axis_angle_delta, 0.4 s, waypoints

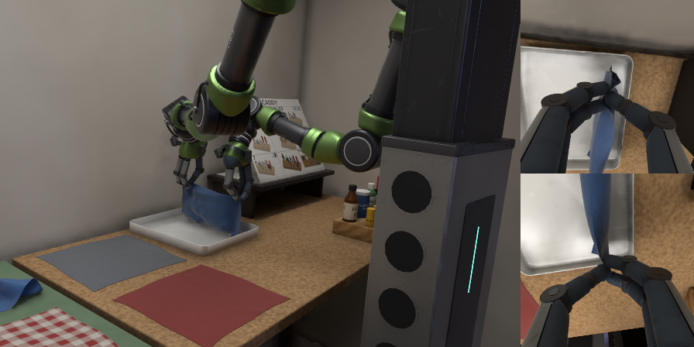R 487 -93 922, -3 -9 -100, 14 -99 8, 0, tips 0 -6 143, 12 6 145, -12 5 145. L 682 -66 921, 18 -2 -98, 15 -99 5, 0, tips 0 6 141, 12 -6 144, -12 -6 144. Base. Camera -419 752 1226, 69 -70 -19, -71 -71 6

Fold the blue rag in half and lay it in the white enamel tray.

right position: -0.3 2.3 -2.4; rotation: -0.99 -0.11 0.00 5.9; thumb: 0.0 1.4 -0.8; index: 0.0 -1.3 -0.6; middle: 0.0 -1.1 -0.5
left position: -0.3 2.4 -2.5; rotation: -0.99 -0.14 -0.01 5.8; thumb: 0.0 -1.2 -0.6; index: 0.0 1.1 -0.5; middle: 0.0 1.0 -0.4
base: 0.0 0.0 0.0
